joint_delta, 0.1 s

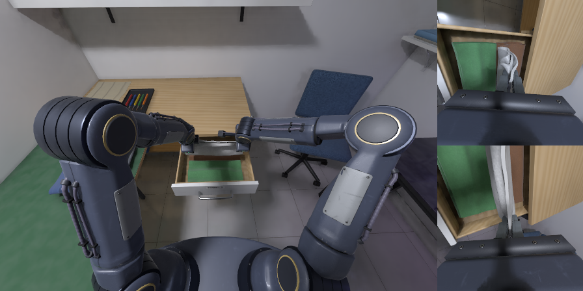R joints 6 40 33 102 -78 45 -21, 561 -95 896, 50 2 -86, 86 2 50, 9. L joints -38 36 -31 105 -28 20 127, 554 128 895, 50 2 -86, 86 3 50, 9. Torso joints 450. Base. Head 0 49. Camera 51 0 1461, 66 0 -75, 0 -100 0

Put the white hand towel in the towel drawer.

R489532461509411461576496 L491552463513492413529496 B500500500
